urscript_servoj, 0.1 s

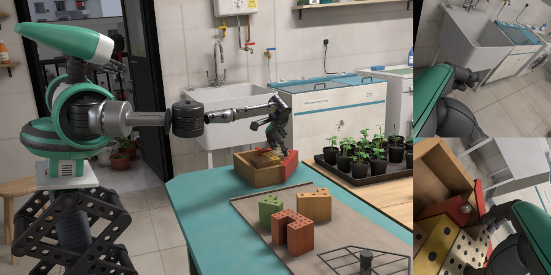R joints 95 33 -84 41 119 -63 -91, 719 -244 867, 33 -5 -94, 13 99 -1, 54, tips 16 12 124, 24 81 126, 6 81 125, -10 43 56, -22 42 51. L joints 5 50 84 131 78 -102 79, 323 485 1175, 76 -47 -45, -50 -87 7, 96, tips 15 12 123, 21 -106 124, 4 -106 125, -13 -107 122, -28 -104 102. Torso joints 187. Base. Camera -53 -1352 1324, 38 88 -28, 90 -42 -8
servoj([1.6534, 0.5735, -1.4655, 0.7115, 2.0787, -1.1041, -1.5837]) # right
rq_move(111) # right
set_thumb([0.016, 0.012, 0.124]) # right
set_index([0.024, 0.081, 0.126]) # right
set_middle([0.006, 0.081, 0.125]) # right
set_ring([-0.010, 0.043, 0.056]) # right
set_little([-0.022, 0.042, 0.051]) # right
servoj([0.0786, 0.8696, 1.4634, 2.2805, 1.3557, -1.7856, 1.3792]) # left
rq_move(0) # left
set_thumb([0.015, 0.012, 0.123]) # left
set_index([0.021, -0.106, 0.124]) # left
set_middle([0.004, -0.106, 0.125]) # left
set_ring([-0.013, -0.107, 0.122]) # left
set_little([-0.028, -0.104, 0.102]) # left
set_torso([0.187])
set_base([0.000, 0.000, 0.0000])

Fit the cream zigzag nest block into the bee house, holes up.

servoj([1.6503, 0.5755, -1.4652, 0.7164, 2.0767, -1.0986, -1.5819]) # right
rq_move(108) # right
set_thumb([0.016, 0.011, 0.124]) # right
set_index([0.024, 0.082, 0.125]) # right
set_middle([0.006, 0.082, 0.125]) # right
set_ring([-0.011, 0.042, 0.056]) # right
set_little([-0.021, 0.042, 0.051]) # right
servoj([0.0790, 0.8706, 1.4639, 2.2801, 1.3562, -1.7860, 1.3799]) # left
set_base([0.000, 0.000, -0.0002])
